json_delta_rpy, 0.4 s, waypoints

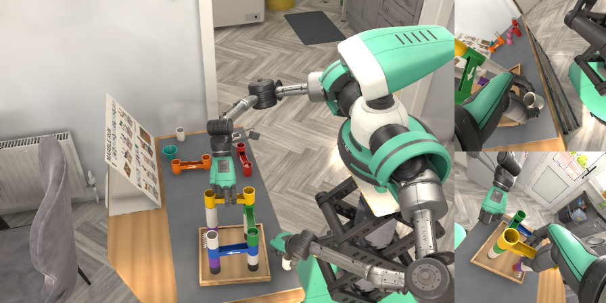R 496 11 941, -1 0 -100, 14 99 0, 20, tips 15 28 124, 24 63 125, 6 63 125, -10 42 56, -22 42 51. L 343 149 775, 0 0 -100, -17 98 0, 35, tips 15 -21 124, 24 -71 125, 6 -71 125, -10 -41 66, -22 -39 59. Base. Camera 647 967 1942, -12 -76 -64, -98 19 -4

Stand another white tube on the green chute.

{"right": {"position": {"x": 0.2, "y": -0.2, "z": -7.0}, "grip": 0.06, "thumb": {"thumb_x": 2.9, "thumb_y": 26.9, "thumb_z": -9.8}, "index": {"index_x": -2.2, "index_y": -13.7, "index_z": -4.8}, "middle": {"middle_x": -0.6, "middle_y": -10.6, "middle_z": -5.3}, "ring": {"ring_x": -0.5, "ring_y": -0.5, "ring_z": 0.5}, "little": {"little_x": 0.6, "little_y": -0.9, "little_z": 0.6}}, "left": {"position": {"x": -0.1, "y": -0.1, "z": 0.5}, "grip": 0.16, "thumb": {"thumb_x": -0.1, "thumb_y": -1.9, "thumb_z": 0.0}, "index": {"index_x": 0.0, "index_y": 6.5, "index_z": 0.0}, "middle": {"middle_x": 0.0, "middle_y": 6.6, "middle_z": 0.0}, "ring": {"ring_x": 0.0, "ring_y": 0.0, "ring_z": 0.2}, "little": {"little_x": 0.3, "little_y": -0.1, "little_z": -0.4}}, "base": {"forward": -0.4, "left": -0.6, "turn_left": 0.0}}
